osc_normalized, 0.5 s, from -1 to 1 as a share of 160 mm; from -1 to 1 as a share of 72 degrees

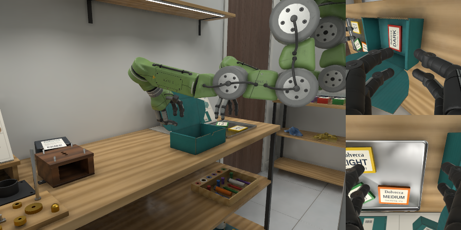R 515 -205 111, 0 1 -100, -1 100 1, 116, tips 19 -67 147, 18 65 147, -18 65 147, -18 -66 147. L 513 192 160, 0 -64 -76, 0 76 -64, 30, tips 18 23 147, 18 -23 147, -18 -23 147, -18 23 147. Base. Camera -161 911 377, 68 -71 -20, -73 -69 -1

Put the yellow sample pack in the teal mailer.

[-0.102, -0.672, -0.109, 0.000, 0.000, 0.000, -0.85, 0.000, 0.000, 0.000, 0.000, 0.000, 0.000, 0.000, 0.000, 0.000, 0.000, 0.000, 0.000, 0.000, -0.004, 0.001, 0.000, 0.000, 0.000, 0.53, 0.000, 0.000, 0.000, 0.000, 0.000, 0.000, 0.000, 0.000, 0.000, 0.000, 0.000, 0.000, 0.000, 0.000, 0.000]
